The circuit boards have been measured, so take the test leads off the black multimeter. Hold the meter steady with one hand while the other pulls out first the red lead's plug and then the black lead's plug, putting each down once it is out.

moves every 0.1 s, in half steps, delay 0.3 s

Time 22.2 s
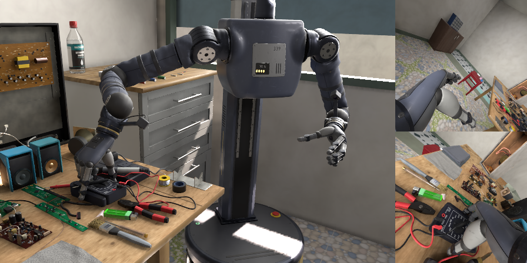C518 R436607450500600500446500416064t515493624i515601625m506544574r490540566l479539560e427554549 L587590488413523457455496589096t515512623i521394624m504394625r487393622l472396602e648596603

Rt500505500i500496500
Rt500505500i500495500
Rt500505500i500495500
Rt500505499i499500500
Rt500518500i500482501m500500499r500500499l500500499
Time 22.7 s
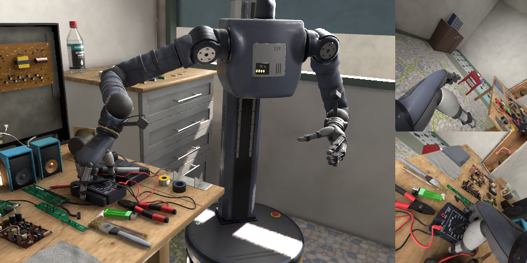C518 R436607450500600500446500416056t515499624i515596625m506544574r490540566l479539560e427554549 L587590488413523457455496589096t515512623i521394624m504394625r487393622l472396602e648596603

Rt502540496i503459497m500500497r500500497l500500497
Rt504557486i506439486
Rt504557486m500500497r500500497l501500497
Rt505558484i506440484m500500497r500500497l501501497
Rt504555484i508437484m500500497
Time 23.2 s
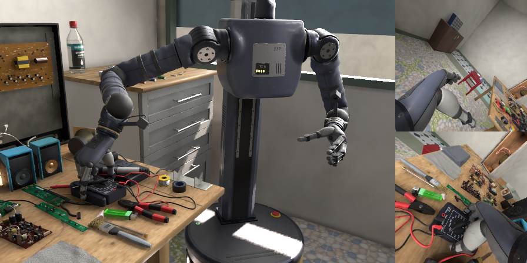C518 R436607450500600500446500416051t515503624i515594625m506544572r490540564l479539557e427554549 L587590488413523457455496589096t515512623i521394624m504394625r487393622l472396602e648596603

Rt503552485m500500497r500500497l500500498
Rt503549486i508432485m500500497r500500497l500500498
hold
Rm500500497r500501498l500501498
hold
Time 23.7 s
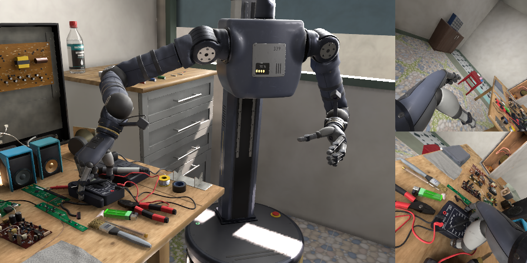C518 R436608450500600500446500416048t515510625i514600623m506544567r490540559l479540553e427554549 L587590488413523457455496589096t515512623i521394624m504394625r487393622l472396602e648596603

Rm500500497r499501498
hold
Rt503548486i508431485m500501498r499501499l500501499
hold
hold
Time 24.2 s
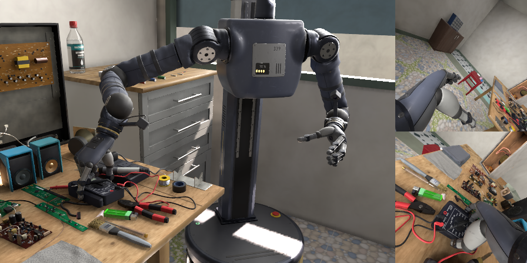C518 R436607450500600500446500416048t515510625i513600623m506544564r490541557l479541552e427554549 L587590488413523457455496589096t515512623i521394624m504394625r487393622l472396602e648596603

Rr500502499
hold
hold
hold
hold
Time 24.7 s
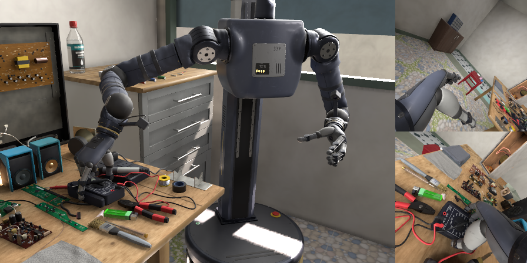C518 R436607450500600500446500416048t513510625i516601623m506545563r490543556l478542551e427554549 L587590488413523457455496589096t515512623i521394624m504394625r487393622l472396602e648596603

hold
hold
hold
hold
Rt506548486i506430484
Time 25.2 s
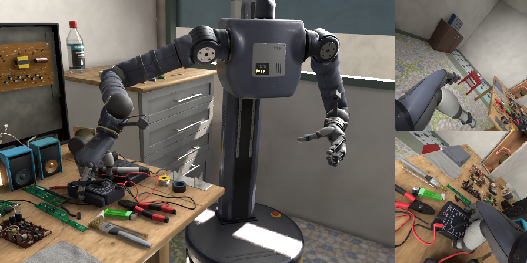C518 R436608450500600500446500416048t513510625i516601623m506545563r490543556l478542551e427554549 L587590488413523457455496589096t515512623i521394624m504394625r487393622l472396602e648596603

hold
hold
hold
hold
hold
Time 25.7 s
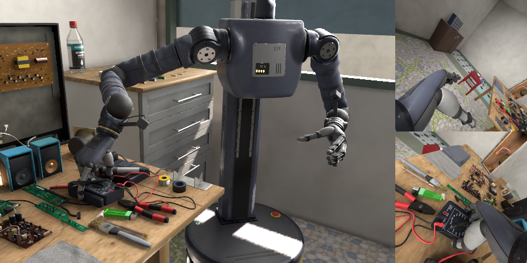C518 R436608450500600500446500416048t515510625i513600622m506545563r490543556l478542551e427554549 L587590488413523457455496589096t515512623i521394624m504394625r487393622l472396602e648596603

hold
hold
hold
hold
hold
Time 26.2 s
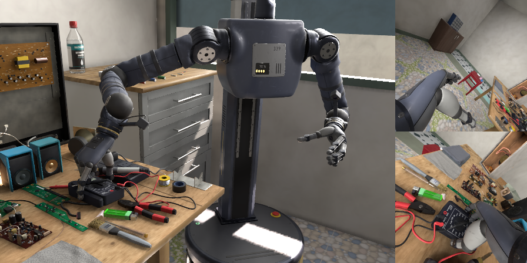C518 R436608450500600500446500416048t515509625i513600622m506545563r490543556l478542551e427554549 L587590488413523457455496589096t515512623i521394624m504394625r487393622l472396602e648596603

R503490499502494501500 L488498497506500509500t500495501i500502501m500501500r500504500l500502501
R503480499501486503500t503548486i508430484 L474496492512500518500t500477504i500512503m500507501
R507470500495478504500 L458492487516502523500t500490502i500506502m500505500l500502501
R513464502488474507500 L449490483521502526500t500504499i500499500m500502500
R519458503479468510500 L444488483523502527500
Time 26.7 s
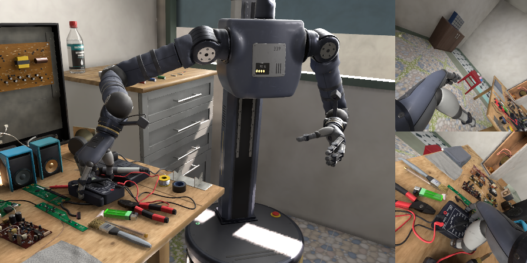C518 R437605450499600500451499413048t515509625i515600623m506545563r490543556l478542551e426553549 L583589486411518459456487589086t515500626i521401626m504398626r488397622l472398603e645598601

R527458503472464510500e507518555 L443488484523504527500i500497499
R531460504468458508500 L443488481523504527500
R534464503467456507500 L443490481523506527500e453516459
R537470503466454504500 L443490481523506527500e476510453
R538474504467454500500 L444490483521508526500e496504447
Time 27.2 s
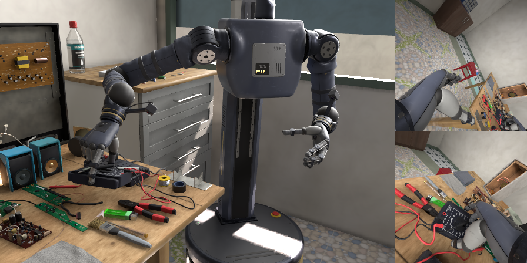C518 R443594449495597476484475404048t513510625i517600623m506545563r490543556l478542551e428557561 L568585482407503464466459584095t515509624i521399626m504398626r487397622l472398603e630605592

R538476504469458496500e496478531 L449492483521508523500e506502447
R534480503472462496500t507548486i505429483e492472519 L455494485520508520500e508500448
R529484503476468496500e485456505 L460496488518506517500e508498455
R519488500482476495500e482450495 L471496490511506512500e509496465
R514492500486482496500e493482496 L478496493508504510500e506496473
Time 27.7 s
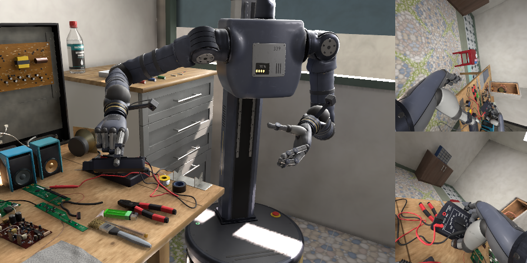C518 R453588449510586450519449416048t514510625i516600623m506545563r490543556l478542551e428553571 L553583478405489470483437576095t515509624i521400626m504398626r487397622l472398603e627606579

R512494500488486497500e511534505 L480498494509504508500e507496476
R516492501489484495500e529574510 L480496494509504508500e504496476
R516492501489482495500 L480496494507504507500e505496474
R525490502484474492500 L468496491511508512500e508494462
R535488501477462487500 L452496485518512519500e511488443
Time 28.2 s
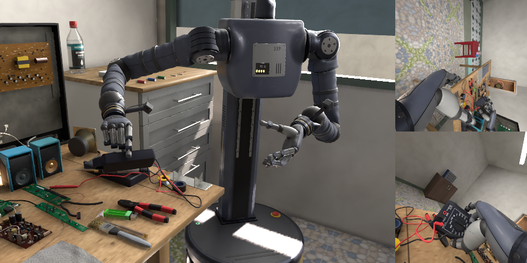C518 R457586449520580443529440426048t516509625i514600622m506545563r490543556l478542551e429555572 L548582476406483472491430571095t515509624i521400626m504398626r487397622l472398603e629605571

R543484500477454487500 L446496481523514523500e500486438
R544484498483452489500 L442496479523514523500e483490446
R544484498491454492500 L441496480522514521500e473490451
R544484498497454498500t503548486 L440498482522516521500e470490454
R544484498500454500500 L442500483522518521500
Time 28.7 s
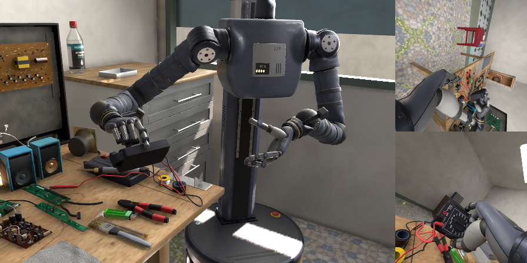C518 R467582449547567442544425450048t516509625i514600622m506545563r490543556l478542551e440577564 L535580472407471478511419558095t515509624i521400626m504398626r487397622l472398603e628602557

R544484498500454500500 L442502483523520520500
R544484498500454500500 L441502480523520520500
R546484499500454500500 L440504482523520520500e461480453
R543486500500454500500 L442506483521522519500e468476450
R540488500500454500500 L449508483520522518500e468472450
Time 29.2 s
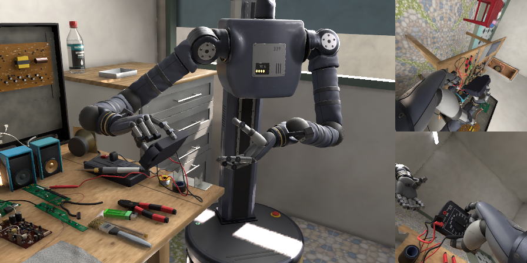C518 R480579449568565467559424474049t516509625i514600622m506545563r490543556l478542551e438574546 L519580467411457485536414536095t515509624i521400626m504398626r487397622l472398603e619599545

R534488499502458501500t502548486i507429483 L457508486520522518500e468472457
R527490499502462501500 L464506489520522518500e468474462
R519492500500472500500 L476504493516518513500e474480471
R513494502500482500500 L486504496509512508500e484484480
R506494502500490500500 L494502498505506503500
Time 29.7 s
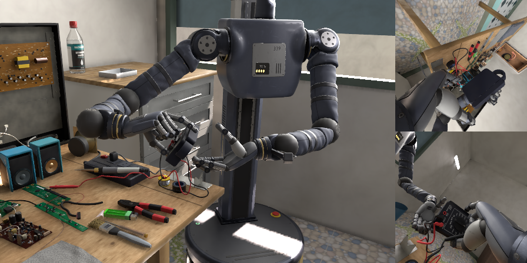C518 R491576450576565499565424501048t513510625i517600623m506545563r490543556l478542551e441569525 L505582463418443494556418508095t515509624i521400626m504398626r487397622l472398603e609592533

L497500501502502501500
Rt507548486
R502500501
hold
L493494500500498500500e501496496
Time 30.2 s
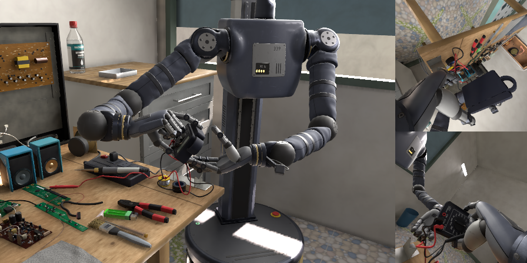C518 R492575450576565504565424505048t512510624i518600623m506545563r490543556l478542551e443569521 L504582463419441496559419503095t515509624i521400626m504398626r487397622l472398603e607590530

R500498500t508548485i504428482 L480486501497496501500e500492488
L468478501494494501500e498486482
L463474502494494501500e494482480
L464474500493494500500e493480478
L471480500494494498500e496482481
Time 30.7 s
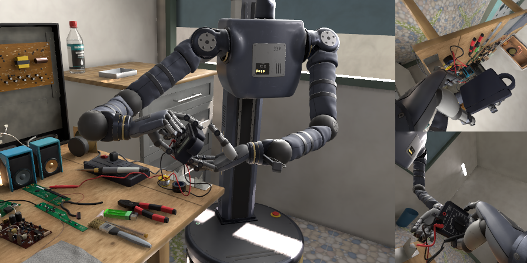C518 R492575450576565504565424505048t516510625i515601622m506545563r490543556l478542551e443569521 L499579463420441495559420507095t515509624i521400626m504398625r487397622l472398603e607588528

L481486500497496501500e499484483
L488490500e500488486
hold
L497498501
Lt500497501m500501500r500502500l500499499
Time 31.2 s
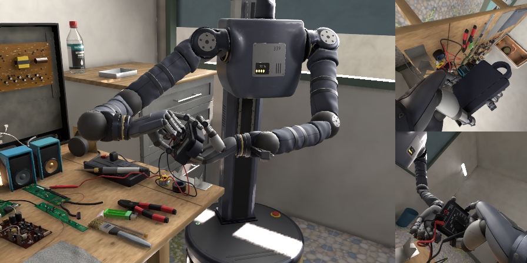C518 R492575450576565504565424505048t517510625i514601622m506545563r490543556l478542551e443569521 L493575463420440494559420512096t515510624i521400626m504398625r487397622l472398603e606584523

Rt502547485 Li500501500m500505500r500505500l500501501
Lr500505500
Lt500498501m500505500r500505500
Li500494499m500505500r500505500l500502501
Lm500505500r500505500l500503502
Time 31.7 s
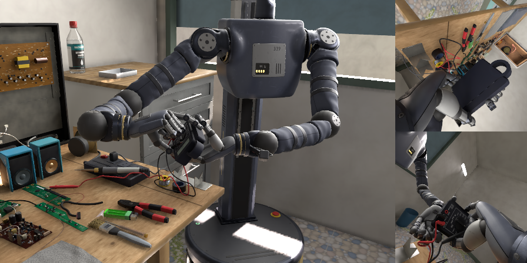C518 R492575450576565504565424505048t517510625i514601622m506545563r490543556l478542551e443569521 L493575463420440494559420512093t515510624i521402627m504402625r488402622l472398604e606584523

Lt501500500m500505500r500505500
Lm500505500r500505500l500502501
Rt502547486 Lt500501500i500499500m500505500r500505500l500505502
Lm500505500r500505500l500505502
Lm500505500r500505500l500505502
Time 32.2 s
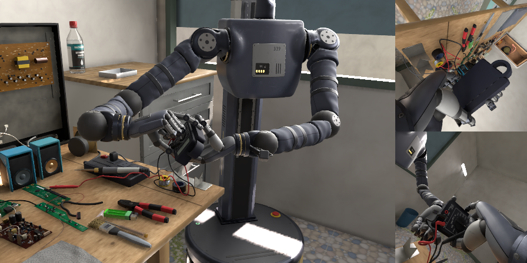C518 R492575450576565504565424505048t516510624i514601622m506545563r490543556l478542551e443569521 L493575463420440494559420512094t515511623i521397625m504408625r488409621l472403606e606584523

Lm500505500r500505500l500506501
Lt500488503i500506502m500502500r500497500l500498499
hold
hold
Rt501547486 Lt500490502
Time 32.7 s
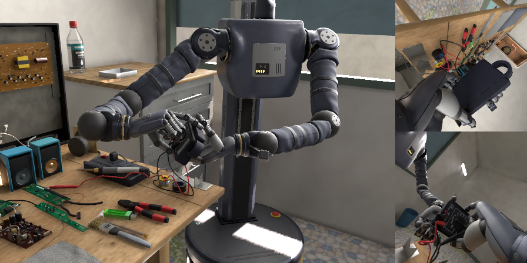C518 R492575450576565504565424505048t516510624i514601622m506545563r490543556l478542551e443569521 L493575463420440494559420512092t515511623i521397625m504412626r488413622l473414610e605584523

Lt500490502i500502500
Lt500489502m500504499
Lt501489502i500503500m500505499
Lt501488502r500501500l499497499
Lt501487502i500503501m499507500
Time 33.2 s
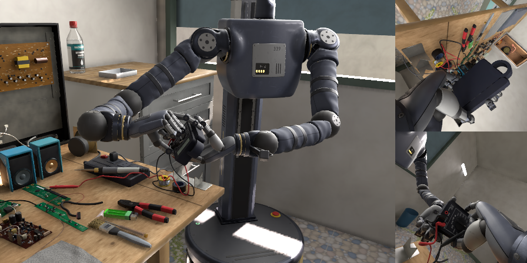C518 R492575450576565504565424505048t514510624i514601622m506545563r490543556l478542551e443569521 L493575462420440494559420512084t514505625i521403626m505409625r488409621l473411609e606584523

Lt501486502
Lt501485502i500504501
Lt501484502m500508499
Lt501483502i500505501
Lt501482502i500505501m500509499
Lt501480502i499506501
hold
Lt501478502i499507501m500510499
Lt502477501i500508501
Lt502475501
Lt502474501i500509501m500511499
Rt505547486i507428483 Lt502473501i500509501m500512499r500502500l500499500
hold
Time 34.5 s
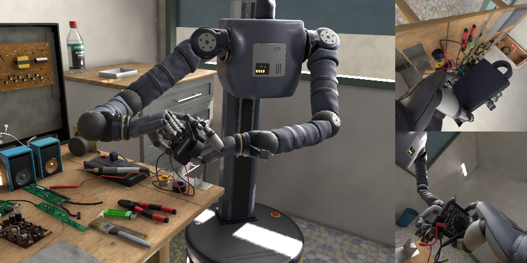C518 R492575450576565504565424505048t514510624i516601622m506545563r490543556l478542551e443569521 L493575463420440494559420512079t514501625i521406627m505408625r488409621l473409609e606584523

Lt502471501i499510502
Rt502530495i502454498 Lt502469501i499511502m500513499
Rt500505500i500492502 Lt502468500i499512502
Rt500499500i500502500
Rt499501500i500506499 Lt502466499i500516501m500515498
Rt499500500i500506499
Rt500496501i500505500m500500502r500499501l500499501 Lt502464498i500516501
Rt501489500i500502501m500499506r500499502 Lt502463498i500516502m500516498
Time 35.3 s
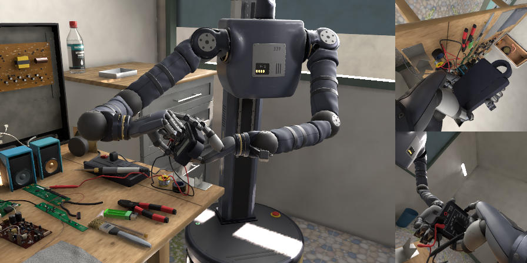C518 R492575450576565504565424505054t514505624i515602623m506545563r490543556l478542551e443569521 L493575463420440494559420512079t514500625i521404627m505408626r487409621l473409609e606584523

Rt501487499i500498502m500498507r500498506l501498505 Lt501462498
Rt501492499i500496502m500499507r500499504l501499504 Lt501461497i500518502
Rt501498500i500496502m500500506r500499507l501498504
R497498501i500497501r500499505l500500504 Lt501459497i500520502m500518498
R487490498l500500504 Lt501458496i500521502
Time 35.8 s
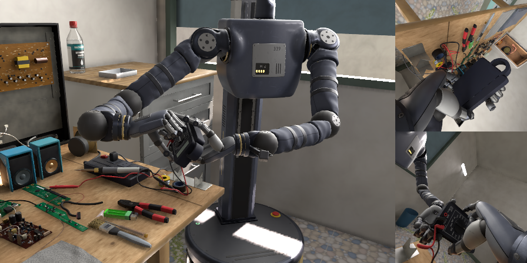C518 R492575450576565504565424505067t515492624i515604624m506543571r490541561l479540555e443569521 L493575463420440494559420512078t516499626i521404626m505407625r487409621l473409609e606584523

R476482496m500500501 Lt501457496
R467476495r500500501 Lt501455495i500522502m500519498
R467476495503502499500t500507500i500503499
R476480496513508499500t500511499 Lt502453494i500523501
R484486499523514498500t500511497
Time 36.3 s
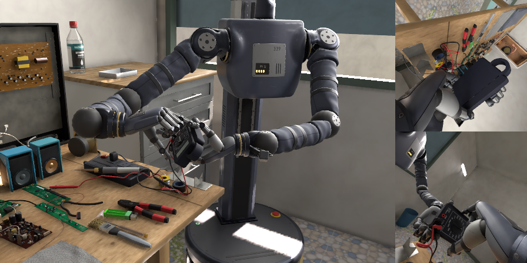C518 R487571449576565504565424504063t515493624i515598626m506543574r490540566l478539559e442567520 L493575463420440494559420512078t516499626i521404627m504407625r487409621l473409609e606584523

R484490502524514499500t500510492e481486521 Lt502451493i500524501m500520497
R483492503524514499500t501512484e480484523 Lt502450492i500524501
R484494506526514498500t501510485e484492525 Lt502449492i500525501
R486494507524516497500t501511489e490504527 Lt502447491i500526501m500521497
R486496510523516498500t500511496e494512527
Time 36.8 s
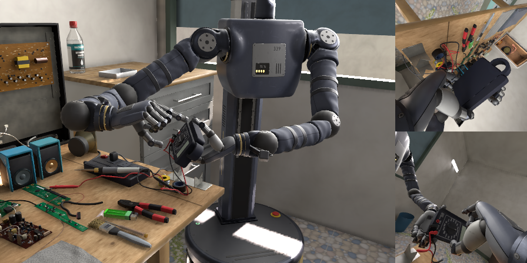C518 R482568449577563507563424484046t516510617i515599626m506543574r490540566l478539559e438563523 L493575463420440494559420512077t516498626i520405626m504407625r487409621l473409609e606583523

R487498513524514499500t500507499e497516529 Lt502445490i500527501m500522497
R487500513526514498500t500504500e497514529
R488500514524516497500i500501500e492506533
R489502517523514498500t500508497i500483503m500500498r500500498l501500499
R491504518524514499500t500499500i500497500m500500501r500499500l501500500
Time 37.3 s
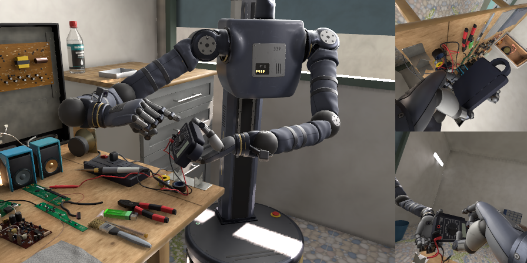C518 R478567452580559510558430458033t517524607i515599626m506543574r490540566l478539560e436566531 L493575463420440494559420512077t516498626i521405626m504407625r487409621l473409609e606584523

R492504516524514499500i500494499m500500501r500500501
R493506517524514497500t501499501i500499495m500500501r500500501l500500501
R495506518524516497500i500494492
R496508517524516499500t500499500i501489483
R496508517524514499500t500501500i501489485
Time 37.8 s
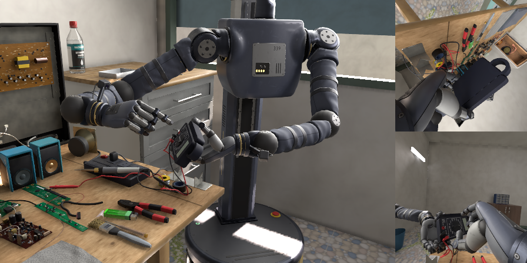C518 R476568457583555512548442434026t517525606i515589624m506543574r490540566l479539560e433565541 L493575463420440494559420512077t516498626i521405626m504407625r487409621l473409609e605583523

R499510516524514497500i501490490
R502510516524514497500t500498500i501490497
R505510515524514499500i501494499e491488535
R506510513524514499500i501495500e491486532
R506508509523514498500t500502500i500497500e494488527
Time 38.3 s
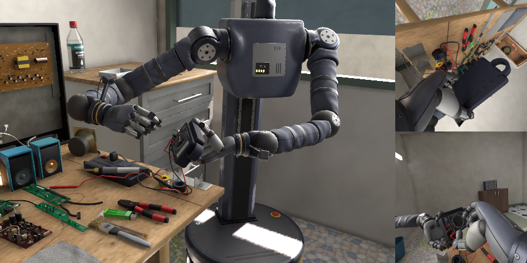C518 R475571461585551512537456418018t517526606i517573608m506543574r490540566l479539560e432565551 L493575463420440494559420512077t516498626i521405626m504407625r487409621l473409609e605583523

R507506504524516497500t500507498i501492497m500500499r500500499l500500499e493486524
R503504502521514497500t500501500i500499500m500501500r500500499l500499500e493486517
Rt500505499i501494498m500500499l500500499
Rt500498501i499503501m500500501r500500501l501500500
hold
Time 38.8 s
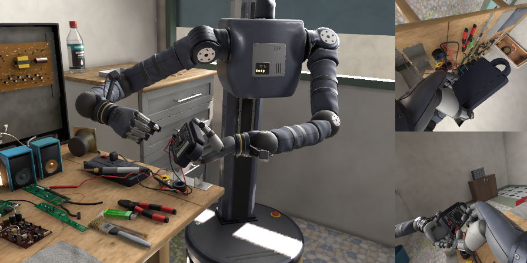C518 R477572463588546511525475406012t517528605i518565606m506544574r490540566l479539559e430561558 L493575463420440494559420512077t516498626i521405626m504407625r487409621l473409609e605584523

Rt500498501
R502498501502500501500
hold
hold
R514514500
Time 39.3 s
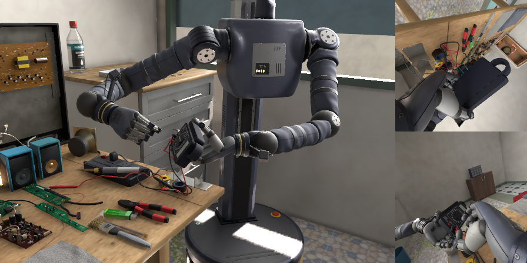C518 R477572463588546511524477406014t517527607i517568607m506543575r490540566l479539559e430561558 L493575463420440494559420512077t516498626i521405626m504407625r487409621l473409609e605584523

R526526500502500501500
R531526501504500501500
R527520503504500501500
R519514503504498501500
R512510503504500501500
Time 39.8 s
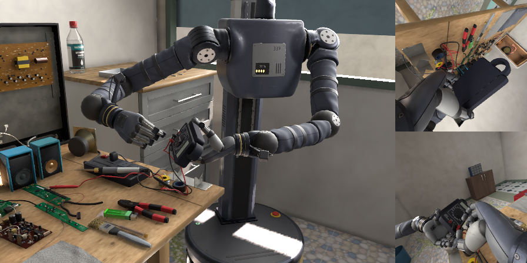C518 R482577463588546512525479405014t517527607i517568607m506544575r490540566l479539559e430562558 L493575463420440494559420512077t516498626i521405626m504407625r487409621l473409609e605584523

hold
hold
hold
R504502501
R506502502
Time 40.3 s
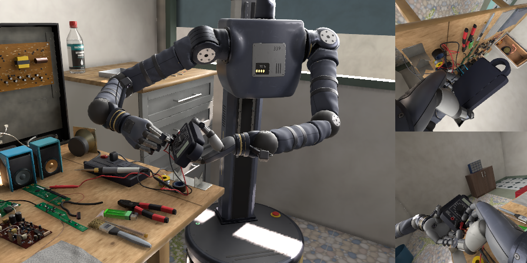C518 R484579463588546513525481405014t517527607i517568607m506544575r490540566l479539559e430562558 L493575463420440494559420512077t516498626i521405626m504407625r487409621l473409609e606584523

R506502502
R503500502502500501500
hold
hold
R503502499
R506504499498500499500
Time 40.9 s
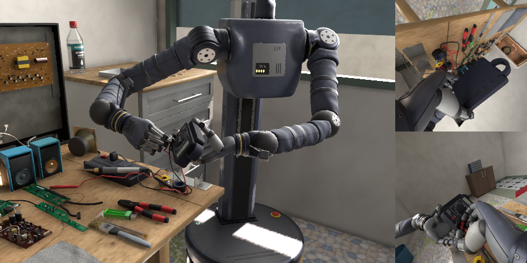C518 R485579463587547514525482405014t517527607i517568607m506544575r490540566l479539559e430562558 L493575463420440494559420512077t516498626i521405626m504407625r487409621l473409609e605584523

R504504501
hold
hold
R502500501t500499500
Ri500500501
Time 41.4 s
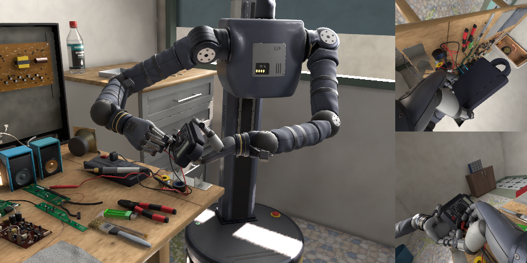C518 R485580463588546513525481405014t517527606i517568607m506544575r490540566l479539559e430562558 L493575463420440494559420512077t516498626i521405626m504407625r487410621l473409609e606584523

R501502498
R501502496498500499500
hold
R501500498t499500500
hold
Rt499505500i500495500
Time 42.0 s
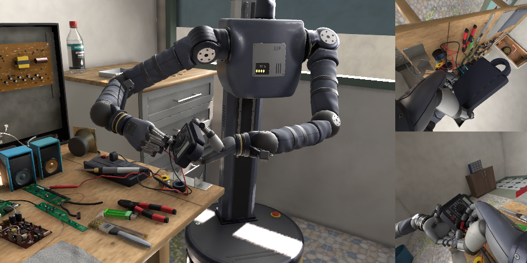C518 R485580463588546513525480405015t518526606i517567608m506543575r490540566l479539559e431563558 L493575462420441494559420512077t516498626i521405626m504407625r487410621l473409609e606584523

Rt500505500
Ri501495500
Ri501495500
Rt500501500i500499500
Rt500503498i501496498m500500499r500500499
Rt500510496i501491496m500500497r500500497l500500498
Rt501515493i503486493l500500497
